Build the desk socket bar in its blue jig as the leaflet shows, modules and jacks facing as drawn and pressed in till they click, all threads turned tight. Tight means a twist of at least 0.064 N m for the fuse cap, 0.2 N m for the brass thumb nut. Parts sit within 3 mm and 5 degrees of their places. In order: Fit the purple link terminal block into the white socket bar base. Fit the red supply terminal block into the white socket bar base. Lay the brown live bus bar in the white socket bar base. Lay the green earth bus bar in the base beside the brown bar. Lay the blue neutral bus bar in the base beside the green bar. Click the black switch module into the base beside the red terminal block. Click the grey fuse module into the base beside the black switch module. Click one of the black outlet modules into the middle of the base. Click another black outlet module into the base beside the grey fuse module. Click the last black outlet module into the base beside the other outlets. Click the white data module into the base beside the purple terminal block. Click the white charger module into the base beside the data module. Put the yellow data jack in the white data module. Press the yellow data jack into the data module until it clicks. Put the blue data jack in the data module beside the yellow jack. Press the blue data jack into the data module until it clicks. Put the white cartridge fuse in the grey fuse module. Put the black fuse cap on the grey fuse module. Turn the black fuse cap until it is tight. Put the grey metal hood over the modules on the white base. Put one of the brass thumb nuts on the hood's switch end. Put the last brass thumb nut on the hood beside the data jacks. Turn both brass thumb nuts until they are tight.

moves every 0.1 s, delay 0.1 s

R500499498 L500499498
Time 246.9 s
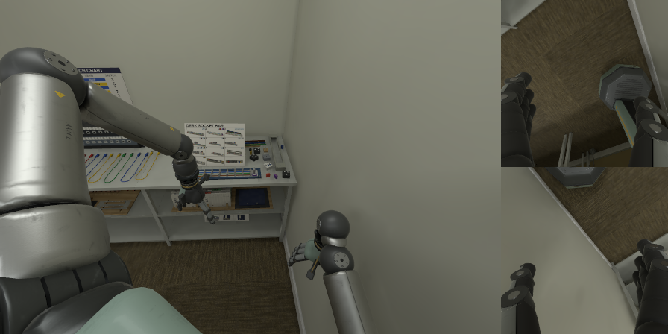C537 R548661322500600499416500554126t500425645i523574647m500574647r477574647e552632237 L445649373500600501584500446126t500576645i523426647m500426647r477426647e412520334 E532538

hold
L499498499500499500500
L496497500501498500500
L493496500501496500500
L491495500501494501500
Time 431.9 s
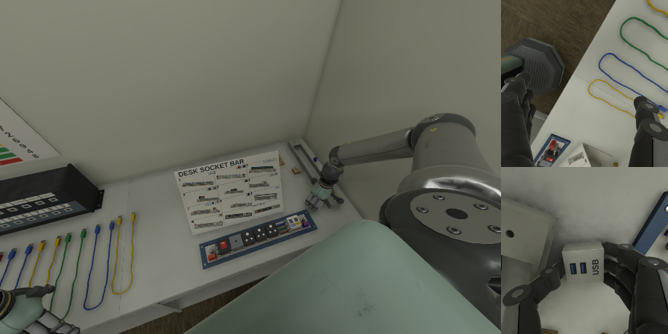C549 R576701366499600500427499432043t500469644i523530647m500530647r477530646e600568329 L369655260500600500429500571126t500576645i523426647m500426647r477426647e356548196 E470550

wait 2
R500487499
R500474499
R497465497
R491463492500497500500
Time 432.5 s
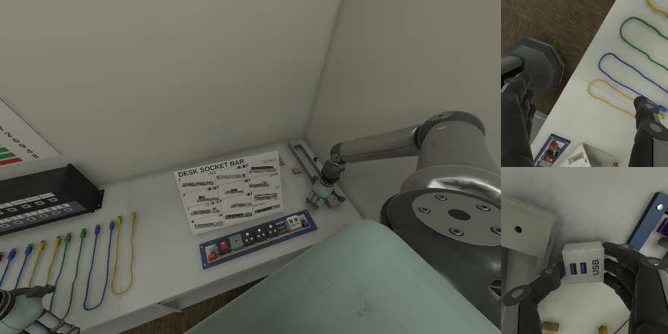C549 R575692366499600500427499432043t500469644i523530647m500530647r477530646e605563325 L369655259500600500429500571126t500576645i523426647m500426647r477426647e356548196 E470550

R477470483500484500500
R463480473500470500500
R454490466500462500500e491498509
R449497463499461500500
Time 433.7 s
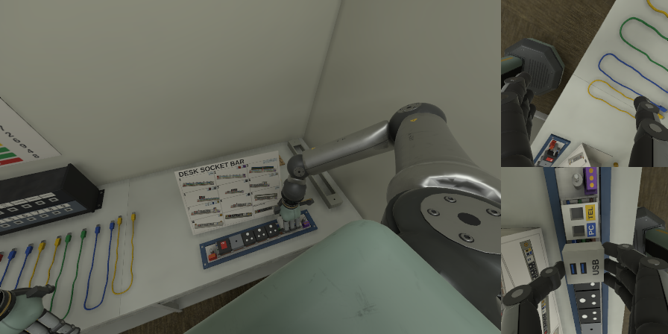C549 R532687336501600499531499405043t500469644i523530647m500530647r477530646e589567337 L369655260500600500429500571126t500576645i523426647m500426647r477426647e356548196 E470550

hold
hold
hold
hold
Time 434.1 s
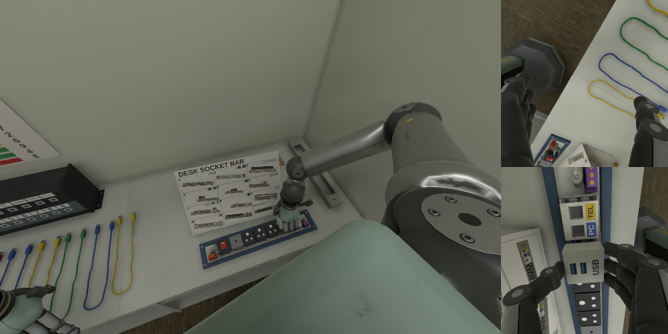C549 R532687336501600499531499405043t500469644i523530647m500530647r477530646e588567337 L369655260500600500429500571126t500576645i523426647m500426647r477426647e356548196 E470550

R500504499499499501500
R500508500498499502500
R500511499
R500512499
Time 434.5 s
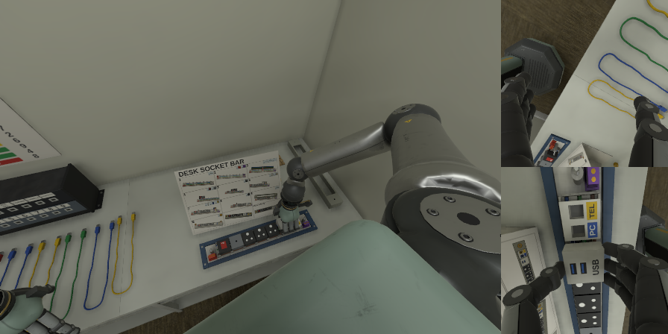C549 R532691336499600497532497405043t500469644i523530647m500530647r477530646e588568337 L369655260500600500429500571126t500576645i523426647m500426647r477426647e356548196 E470550

R501511499
R501508499
R501506499
R500505499
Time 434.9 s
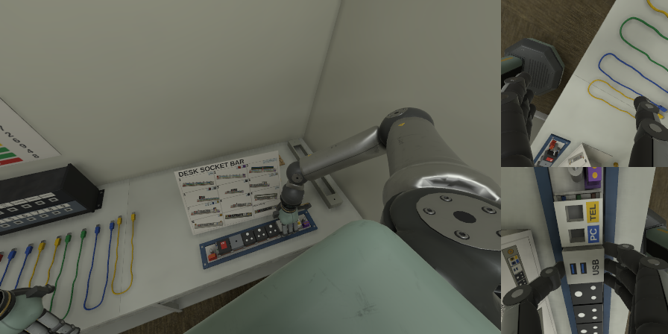C549 R532695336499600497532497405043t500469644i523530647m500530647r477530646e586570337 L369655260500600500429500571126t500576645i523426647m500426647r477426647e356548196 E470550

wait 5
R501500499
hold
hold
hold
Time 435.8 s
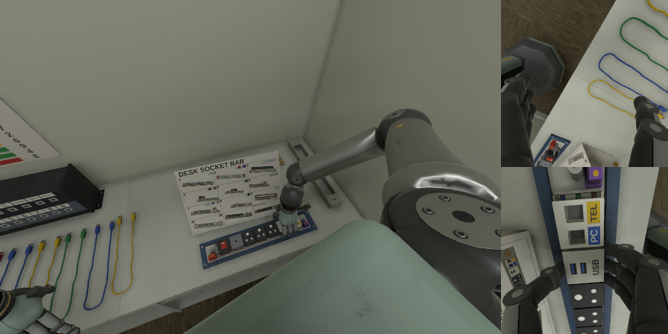C549 R532696336499600497532498405043t500469644i523530647m500530647r477530646e586571337 L369655260500600500429500571126t500576645i523426647m500426647r477426647e356548196 E470550

R501502499
R501505499
R501508499
R501510499
R501510499
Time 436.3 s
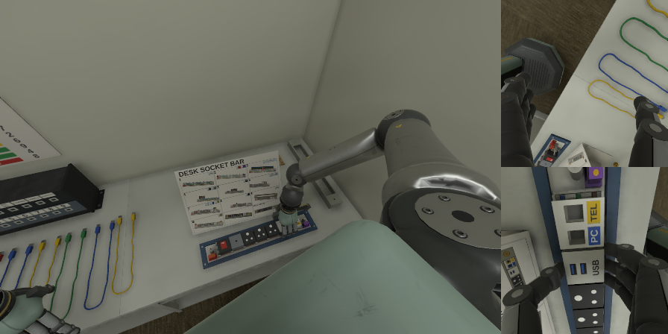C549 R532697336499600498532498405043t500469644i523530646m500530646r477530646e586572338 L369655260500600500429500571126t500576645i523426647m500426647r477426647e356548197 E470550

hold
hold
R501503499t500514497i500492499m500492499r500492499
R501497499t500499500i500499500m500499500r500499500
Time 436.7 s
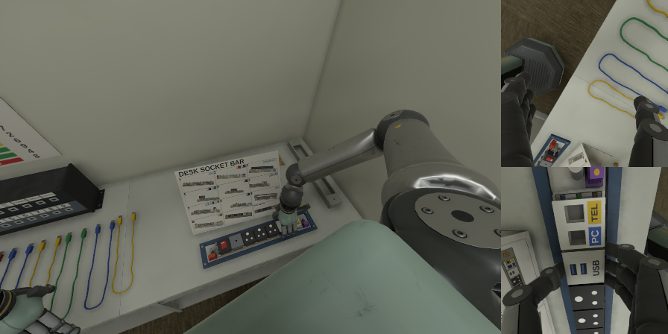C549 R532696336499600497532498405044t500469644i523530646m500530646r477530647e586571338 L369655260500600500429500571126t500576645i523426647m500426647r477426647e356548197 E470550

R501496499i500501500m500501500r500501500
hold
R501497499t500500499i500501500m500501500r500501500
hold
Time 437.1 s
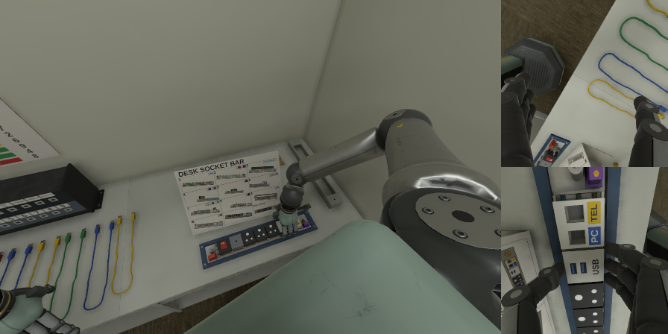C549 R532695336499600497532498405048t500467644i523532646m500532647r477532647e586571337 L369655260500600500429500571126t500576645i523426647m500426647r477426647e356548196 E470550

Rt500496500i500504500m500504500r500505500
Rt500493500i500506500m500506500r500506500
Rt500492501
Rt500495501
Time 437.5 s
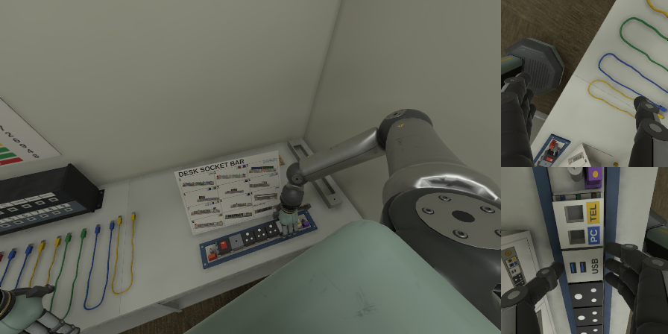C549 R532695336499600497532498405058t500461644i523537646m500537647r477537647e587571337 L369655260500600500429500571126t500576645i523426647m500426647r477426647e356548196 E470550

R501490499t500498501
R501478499
R500471499t500501500
R500471499e506484500
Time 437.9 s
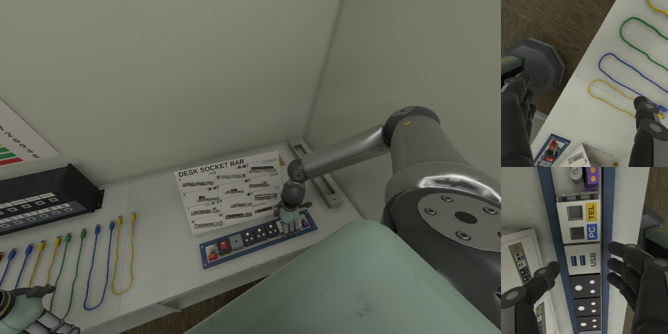C549 R532688335499600497532498405060t500460645i523538646m500538647r477537647e590567336 L369655260500600500429500571126t500576645i523426647m500426647r477426647e356548196 E470550

R501481499e503490500
R501492500
hold
hold
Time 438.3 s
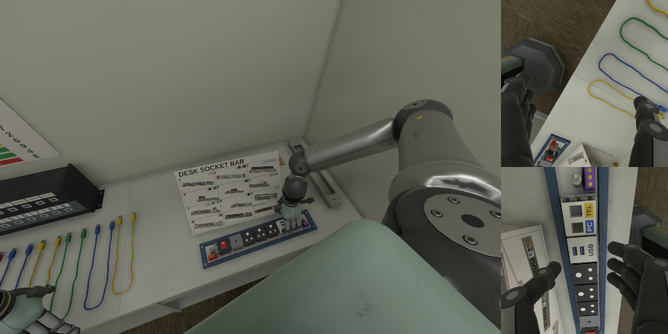C549 R532683336499600497532498405060t500460645i523538646m500538647r477537647e591564336 L369655260500600500429500571126t500576645i523426647m500426647r477426647e356548196 E470550

hold
Rt500497501i500506501m500503501r500506501
Rt500487503i500524501m500513502r500524501
Rt500475503i500545495m500526502r500539498
Rt500471501i500551487m500530500r500556483
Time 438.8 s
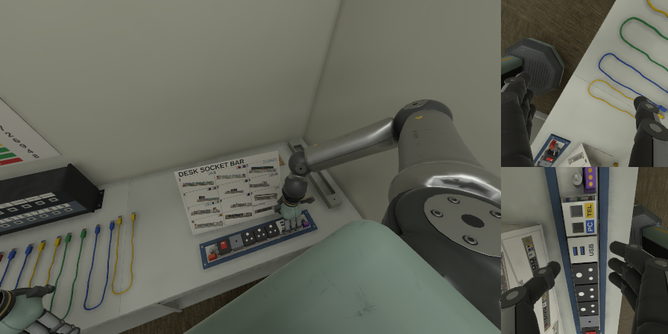C549 R532683336499600497532498405072t500454647i523550648m500544648r477550648e591564336 L369655260500600500429500571126t500576645i523426647m500426647r477426647e356548196 E470550

Rt500474498i500542483m500525498r500538486
Rt500483496r500522489
Ri500512491r500509494
Rt500496498i500506495r500507495
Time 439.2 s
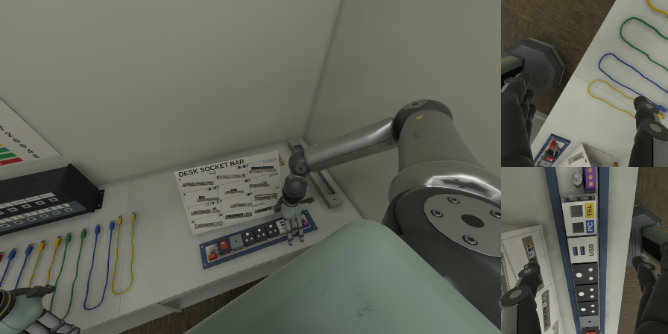C549 R532683336499600497532498405126t500426646i523599632m500573647r477596634e591564336 L369655260500600500429500571126t500576645i523426647m500426647r477426647e356548196 E470550

R500499499t500499499r500507495
R500494499t500503500m500496500
R501487499t500507500m500493500
R503482501t500510500m500490500
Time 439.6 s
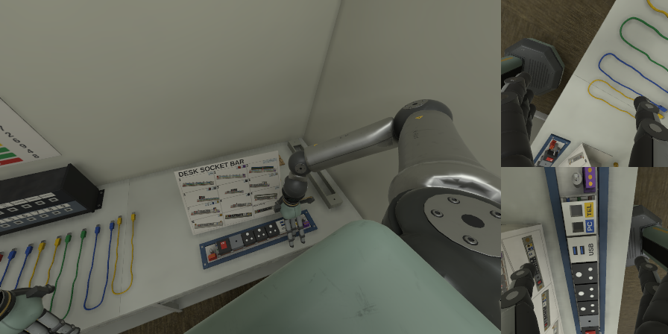C549 R532681336499600497532498405126t500427645i523603629m500571647r477602630e592563336 L369655260500600500429500571126t500576645i523426647m500426647r477426647e356548196 E470550

R506481504t500511499m500490499
R509480509t500509499m500490499
R514481515t500508499m500490499
R518483520t500506500m500490500
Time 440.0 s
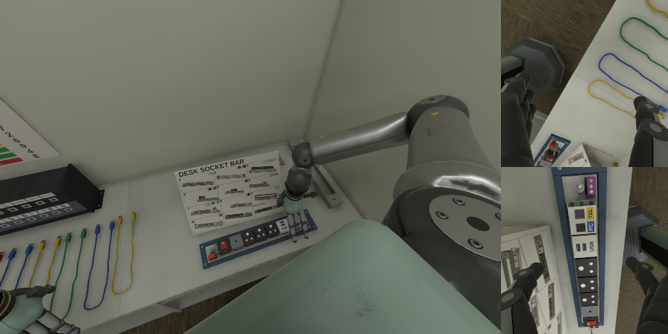C549 R536672340499600497532498405100t500439645i523603629m500557647r477601631e598559333 L369655260500600500429500571126t500576645i523426647m500426647r477426647e356548196 E470550

R521487524t500506500m500489500
R522489529t500507500m500488500
R522492530t500508500m500488500
R519497533t500508500m500488500
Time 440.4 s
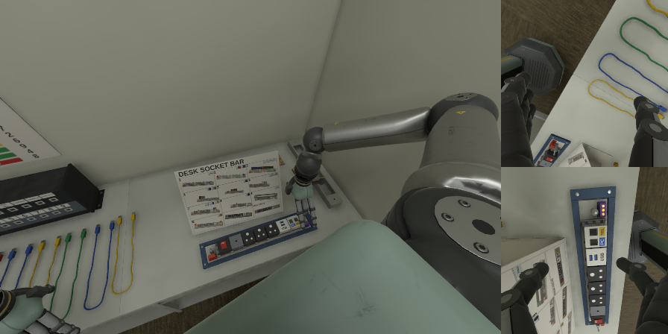C549 R544667350499600497532498405083t500445645i523603629m500546647r477601631e603556328 L369655260500600500429500571126t500576645i523426647m500426647r477426647e356548196 E470550

R513503535t500509500m500488500
R509507538t500509500m500489500e487499511
R507510537t500509500m500495500e482501514
R505511537t500509500m500496500e479505516
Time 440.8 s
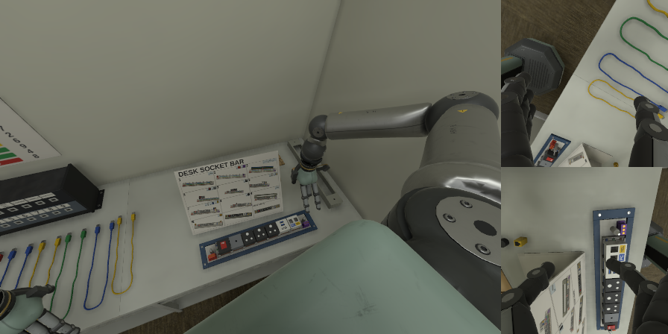C549 R550670368499600497532497405059t500455645i523603629m500532647r477601631e598556332 L369655260500600500429500571126t500576645i523426647m500426647r477426647e356548196 E470550

R503513536t500509500e477505515
R502513536501501500500t500510500m500498500
R502513536t500501500m500496500
R501515534500501500500t500509498i500496503m500484496r500499500
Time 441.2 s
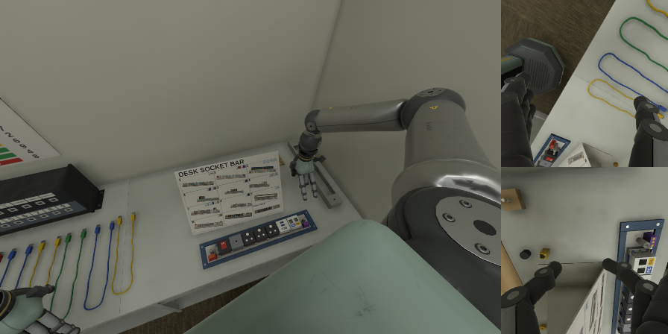C549 R551676382499600497531497405049t500463645i523603629m500530647r477601631e588560339 L369655260500600500429500571126t500576645i523426647m500426647r477426647e356548196 E470550

R498515533500503501500t500502500i500500501m500499500r500501498
R493516527500507503500t500502500m500502500
R488516519499511505500t500502501m500508502r500502498
R486515513499512506500t500502500
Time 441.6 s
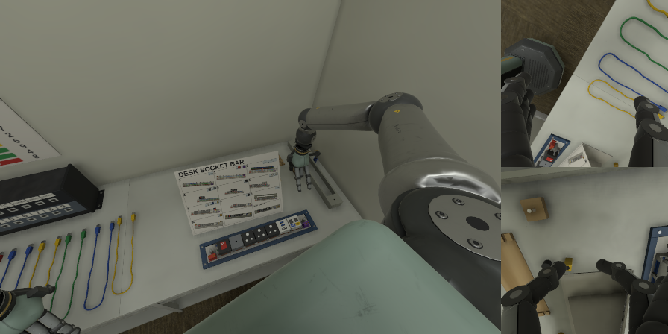C549 R548684396494600495522497402043t500466645i523602630m500527646r477598633e575567343 L369655259500600500429500571126t500576645i523426647m500426647r477426647e356548195 E470550

R488514508499511505500
R491513504500509504500r500502498
R492512501500507503500
R496509499500504502500
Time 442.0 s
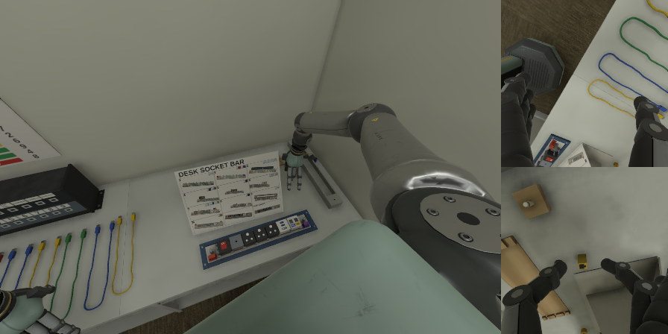C549 R544689399488599495509496400044t500468645i523602629m500529647r477596634e570573344 L370655259500600500429500571126t500576645i523426647m500426647r477426647e356548195 E470550

hold
R500499499
hold
hold
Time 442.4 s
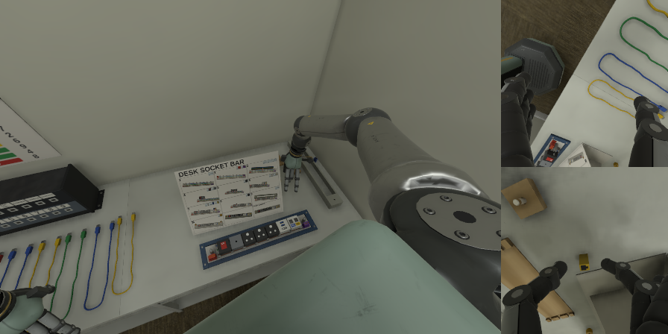C549 R543691399486599496507496400043t500468645i523602629m500529647r477595635e569574343 L369655259500600500429500571126t500576645i523426647m500426647r477426647e356548196 E470550

hold
R494504498500499500500t500502500m500497500r500507494
R489509498500497500500t500505500m500495500
R486511497500496500500m500495500
R487512497500497500500t500505500m500495500
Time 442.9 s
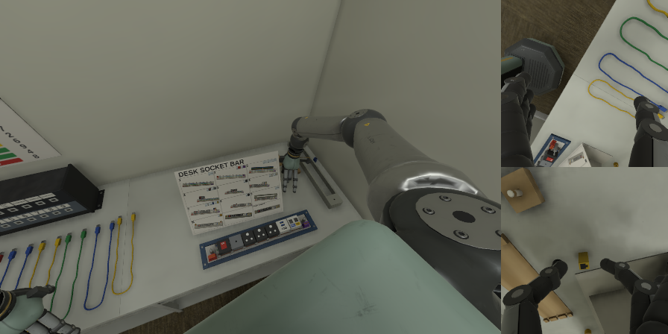C549 R539694399486599495510496401037t500471645i523602629m500526647r477599632e565577344 L369655259500600500429500571126t500576645i523426647m500426647r477426647e356548196 E470550

R491513497500498500500t500505500m500495500
R495511498t500505500m500495500
R498506499t500505500m500495500
R500502499t500505500m500495500
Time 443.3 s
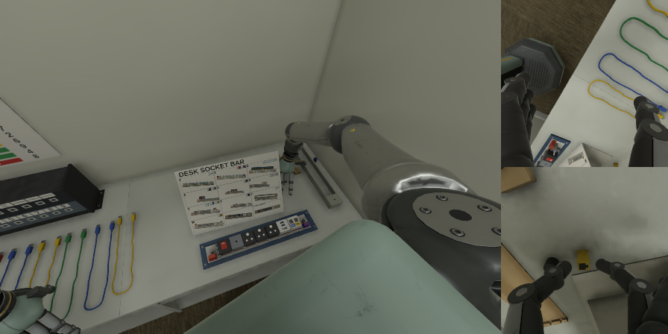C549 R536699399487599494512496401026t500476645i523602629m500520647r477600631e560581343 L370655259500600500429500571126t500576645i523426647m500426647r477426647e356548195 E470550

Rt500505500m500495500
Rt500504500m500495500
Rt500504500m500495500
Rt500504500m500495500
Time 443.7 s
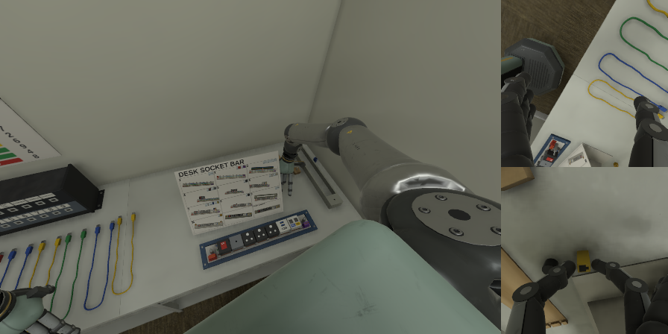C549 R536699399487599495512496401016t500481645i523602629m500515647r477600631e559581343 L370655259500600500429500571126t500576645i523426647m500426647r477426647e356548196 E470550

Rt500504500m500494500
Rt500503499m500494498
Rt500510496i500496503m500482492r500499500
Rt500518492i500494505m500472484r500496503
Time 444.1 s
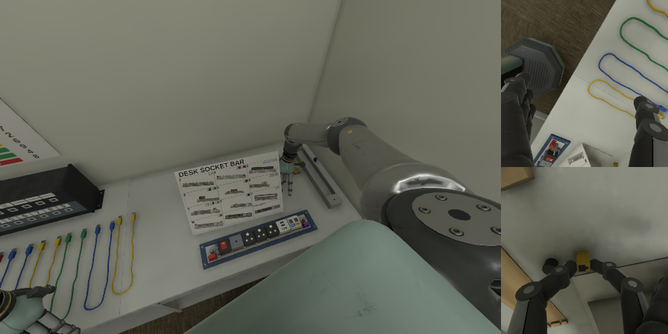C549 R536699399487599495512496401013t500482645i523602630m500512647r477600632e559581344 L370655259500600500429500571126t500576645i523426647m500426647r477426647e356548196 E470550

R502498499t500520490i500494505m500470482r500494505
R505491499t500521491i500494505m500470483r500495504
R510483500i500494505r500496503
R520477500i500493505r500497502
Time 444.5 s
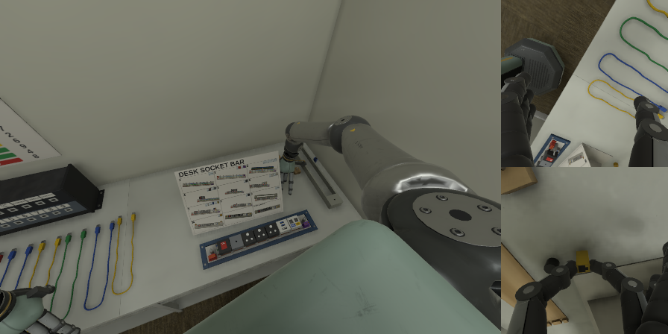C549 R539695399487599495512496401010t500483644i523594636m500512646r477592638e563578344 L370655259500600500429500571126t500576645i523426647m500426647r477426647e356548195 E470550

R527475498i500493504r500497502
R530476488500498500500i500493504
R527478475500495500500t500520491i500493504r500498501
R523481460499493500500i500493504r500498501
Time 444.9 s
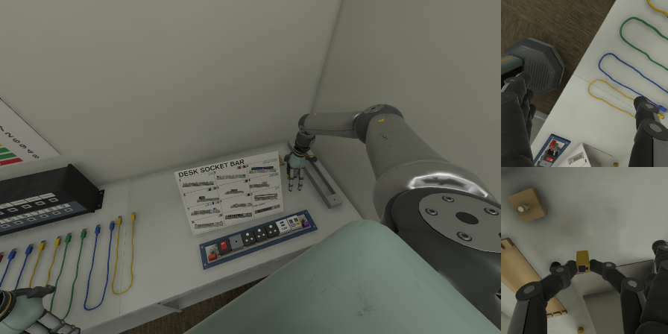C549 R550686394487599495515497401010t500483644i523586641m500512646r477589640e580569341 L369655259500600500429500571126t500576645i523426647m500426647r477426647e356548195 E470550

R517484451498492500500i500493504r500497502
R515486447498492500500i500494503r500496502
R513488447499492500500
R507490447499493500500
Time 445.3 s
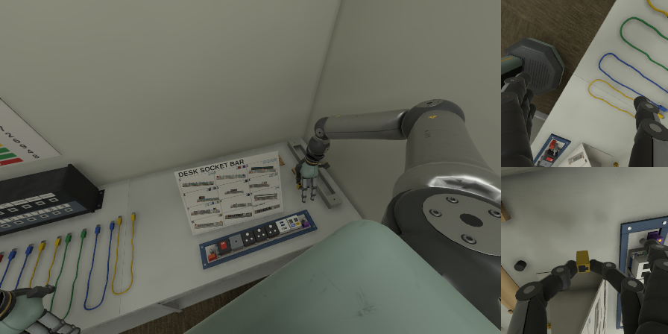C549 R556680372488599492527495404010t500483644i523579645m500512646r477585642e599562331 L369655260500600500429500571126t500576645i523426647m500426647r477426647e356548196 E470550

R499492447498495500500i500498501r500497501
R489494450
R481496453r500496502e507497494
R480501460r500496502e500500500
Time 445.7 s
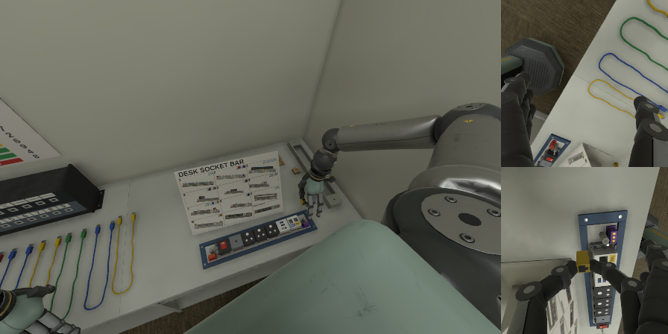C549 R551678349489599490531494405010t500483644i523577645m500512646r477581644e606559325 L369655260500600500429500571126t500576645i523426647m500426647r477426647e356548196 E470550

R484506468500500500500
R490512480
R496515492
R499511497
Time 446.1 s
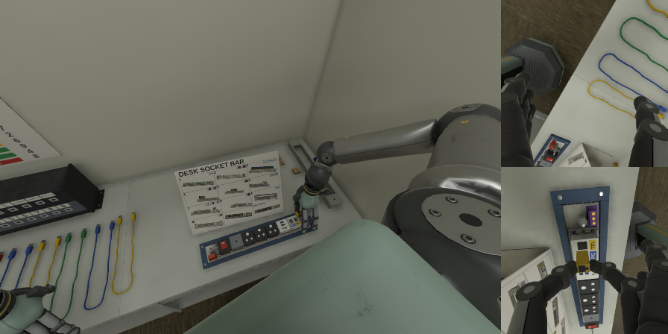C549 R547682342489599490531494405010t500483644i523577645m500512646r477579645e605561326 L369655260500600500429500571126t500576645i523426647m500426647r477426647e356548196 E470550

hold
hold
hold
R501504499
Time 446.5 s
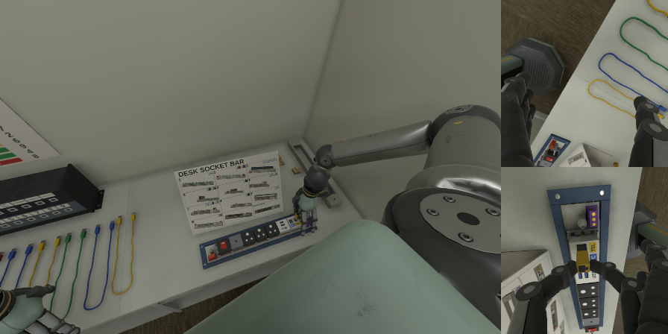C549 R547683342489599490531494405010t500483644i523577645m500512646r477578645e605561326 L369655260500600500429500571126t500576645i523426647m500426647r477426647e356548196 E470550

R501509499501499501500
R501510499
R501508499
R501507499501500500500
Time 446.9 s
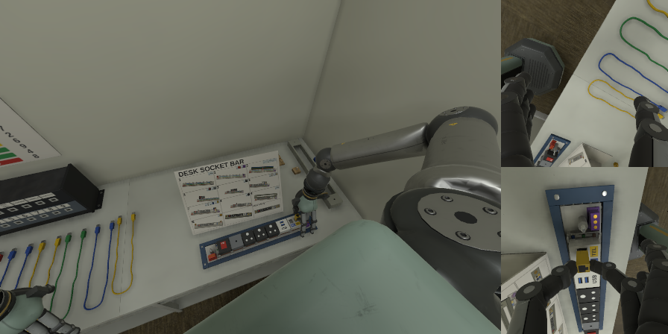C549 R547687342488599490532495405010t500483644i523577645m500512646r477578645e604563327 L369655260500600500429500571126t500576645i523426647m500426647r477426647e356548196 E470550

R500507499
R500508499
R500508499
R501505499
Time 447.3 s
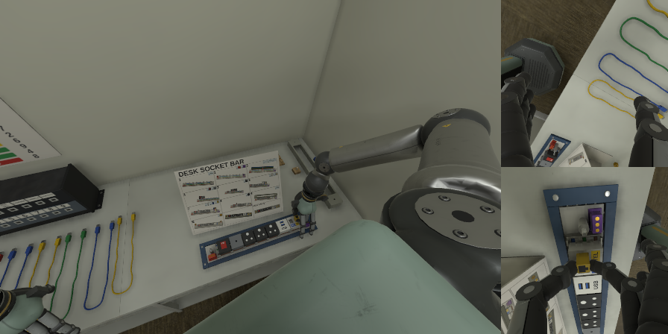C549 R547691342488599491532495405010t500484644i523577645m500512646r477578645e603564328 L369655260500600500429500571126t500576645i523426647m500426647r477426647e356548196 E470550

hold
hold
hold
R501499499t500515494m500477489
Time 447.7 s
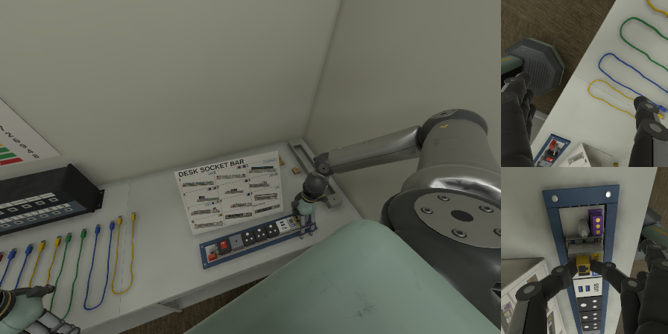C549 R547691342488599491532495405010t500484644i523577645m500512646r477578645e602564328 L369655260500600500429500571126t500576645i523426647m500426647r477426647e356548196 E470550

R501498499t500505498m500492497
R500497499t500499500m500501500
R500497499
Rt500499500
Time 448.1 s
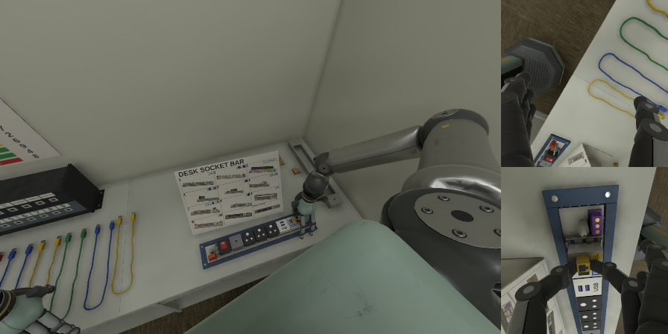C549 R547691342488599491532495405015t500482645i523577645m500514647r477578645e602564327 L369655260500600500429500571126t500576645i523426647m500426647r477426647e356548196 E470550

Rm500500499
Rt500497499m500502499
Rt500495500i500508496m500506500r500508496
Rt500494500i500514492m500507500r500514492
R501495500t500497500i500517490m500505500r500515491
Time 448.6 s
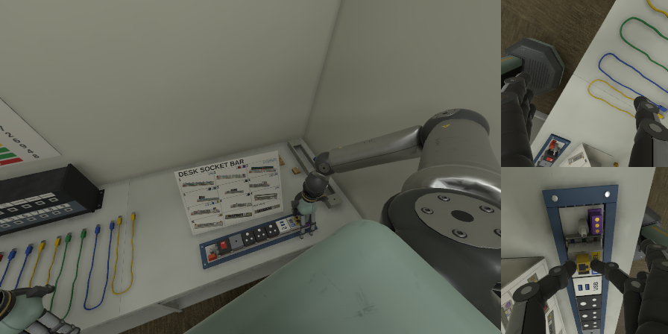C549 R547690342488599491532495405021t500479644i523580644m500517646r477582644e603564327 L369655260500600500429500571126t500576645i523426647m500426647r477426647e356548196 E470550

R501489500t500500501i500513491m500502500r500513491
R499488503i500512492r500512491
R497493508i500509493r500509493
R496498511t500501500r500506495
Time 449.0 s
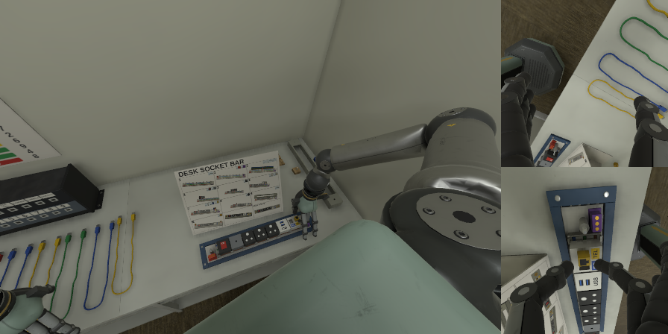C549 R547687344488599491532495405025t500477645i523600632m500521647r477599632e603563327 L369655260500600500429500571126t500576645i523426647m500426647r477426647e356548196 E470550

R496502510i500502498
R498504506i500504497
R500506501r500501499
R501508499i500503497
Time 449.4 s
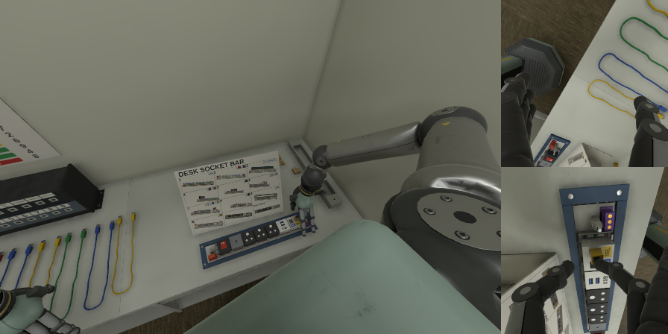C549 R546688347488599491532495405024t500478645i523601631m500520646r477602630e601564328 L369655260500600500429500571126t500576645i523426647m500426647r477426647e356548196 E470550

R501510499
R501512500
R500514501m500502503
R500513501m500503505
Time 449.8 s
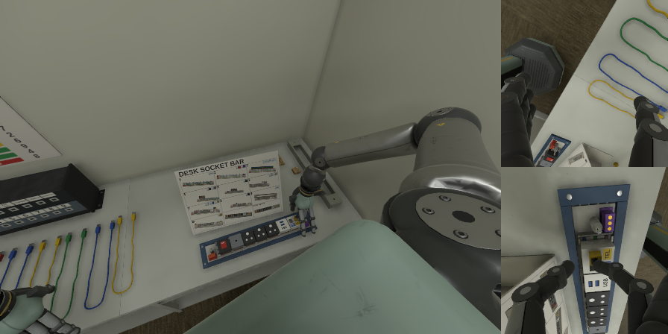C549 R546690348489599491532495405023t500478645i523602629m500519644r477602629e600565331 L369655260500600500429500571126t500576645i523426647m500426647r477426647e356548197 E470550

R501510500
hold
Rm500504506
hold
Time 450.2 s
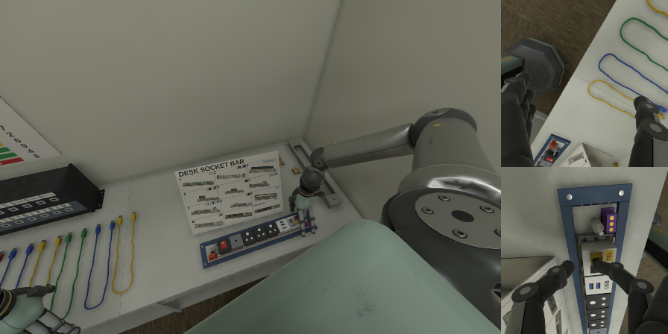C549 R546691348489599490532494406023t500478645i523603629m500519644r477602629e600565331 L369655260500600500429500571126t500576645i523426647m500426647r477426647e356548197 E470550

R501502501m500505506e500497501
R502491501m500505506
R512483505501505500500
R527480513502513499500m500500499
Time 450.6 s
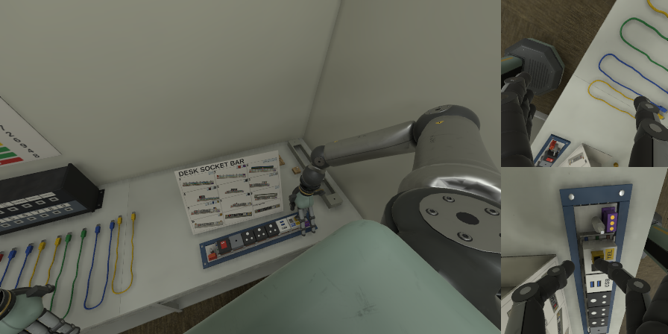C549 R548686348489599491530495405028t500478645i523603629m500524650r477602629e602562328 L369655260500600500429500571126t500576645i523426647m500426647r477426647e356548195 E470550

R541484521503519497500m500497497
R550493527503523496500
R554498532502526496500
R555500533501526496500
